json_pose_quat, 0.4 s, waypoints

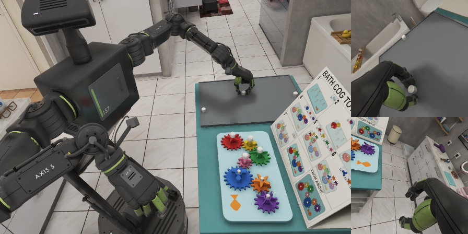R 411 -266 182, -1 0 -100, 99 -13 -1, 45, tips 15 17 124, 24 76 125, 7 77 125, -10 40 66, -22 39 59. L 432 480 25, -1 0 -100, -89 -46 1, 21, tips 15 -28 125, 24 -64 126, 6 -64 126, -10 -40 66, -21 -39 59. Base. Camera 685 -500 738, -43 64 -64, 88 46 -12
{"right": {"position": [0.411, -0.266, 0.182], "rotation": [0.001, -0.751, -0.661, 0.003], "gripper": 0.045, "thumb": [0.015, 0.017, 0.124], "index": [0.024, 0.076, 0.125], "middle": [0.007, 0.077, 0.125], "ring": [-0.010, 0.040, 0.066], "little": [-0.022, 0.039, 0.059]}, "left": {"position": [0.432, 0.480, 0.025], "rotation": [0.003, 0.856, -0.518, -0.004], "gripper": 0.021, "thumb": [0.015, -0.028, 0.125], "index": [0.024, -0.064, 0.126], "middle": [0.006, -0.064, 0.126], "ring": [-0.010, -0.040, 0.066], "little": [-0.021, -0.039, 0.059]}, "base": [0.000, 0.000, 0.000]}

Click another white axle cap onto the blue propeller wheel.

{"right": {"thumb": [0.015, 0.016, 0.124], "index": [0.024, 0.077, 0.125]}, "left": {"position": [0.433, 0.476, 0.026], "gripper": 0.000, "thumb": [0.016, -0.039, 0.122], "index": [0.023, -0.057, 0.124], "middle": [0.006, -0.056, 0.123], "ring": [-0.010, -0.040, 0.064], "little": [-0.021, -0.040, 0.058]}}
